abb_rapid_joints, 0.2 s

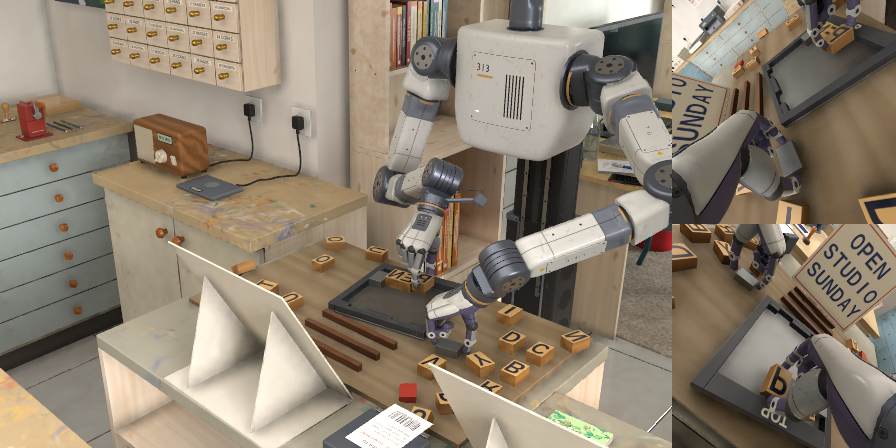R joints 11 13 -54 122 -10 -91 44, 394 2 51, 1 0 -100, 98 18 1, 25, tips 15 19 124, 15 74 125, 6 45 63, -10 43 55, -22 42 51. L joints 61 46 -83 81 105 -51 -57, 545 187 34, -4 0 -100, -21 98 1, 32, tips 15 -14 124, 15 -79 125, 6 -44 74, -10 -40 66, -21 -39 60. Torso joints 824. Base. Camera 1596 930 825, -65 -65 -39, -70 72 -2
T_ROB_R: MoveAbsJ [11.2,13.3,-53.6,122.1,-9.6,-91.1,44.4], vmax, fine, tool0;
T_ROB_R: g_MoveTo 24.9;
T_ROB_R: Set_thumb [15.4,19.4,124.3];
T_ROB_R: Set_index [15.0,73.7,125.4];
T_ROB_R: Set_middle [6.3,45.0,63.0];
T_ROB_R: Set_ring [-10.1,43.3,55.4];
T_ROB_R: Set_little [-22.2,42.1,50.6];
T_ROB_L: MoveAbsJ [61.4,46.5,-83.2,81.4,105.5,-50.7,-57.2], vmax, fine, tool0;
T_ROB_L: g_MoveTo 32.2;
T_ROB_L: Set_thumb [15.4,-14.1,124.3];
T_ROB_L: Set_index [15.2,-78.7,125.4];
T_ROB_L: Set_middle [6.4,-43.8,73.9];
T_ROB_L: Set_ring [-9.9,-40.0,65.7];
T_ROB_L: Set_little [-21.3,-38.8,59.5];
Set_torso [823.8];
Set_base [0.0,0.0,0.0];

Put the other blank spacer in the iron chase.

T_ROB_R: MoveAbsJ [10.9,13.8,-53.4,121.8,-9.5,-90.2,44.5], vmax, fine, tool0;
T_ROB_R: g_MoveTo 10.1;
T_ROB_R: Set_thumb [16.4,32.4,121.3];
T_ROB_R: Set_index [17.0,59.7,122.4];
T_ROB_R: Set_middle [6.3,45.0,62.9];
T_ROB_R: Set_ring [-10.2,43.6,55.3];
T_ROB_R: Set_little [-21.8,42.1,50.5];
T_ROB_L: MoveAbsJ [61.1,46.3,-83.1,81.1,105.3,-50.4,-57.4], vmax, fine, tool0;
T_ROB_L: g_MoveTo 25.2;
T_ROB_L: Set_thumb [15.3,-18.3,124.3];
T_ROB_L: Set_index [15.2,-73.7,125.4];
T_ROB_L: Set_middle [6.5,-43.6,73.2];
T_ROB_L: Set_ring [-10.0,-40.1,65.9];
T_ROB_L: Set_little [-21.0,-38.9,58.7];
Set_base [0.0,-0.1,0.0];
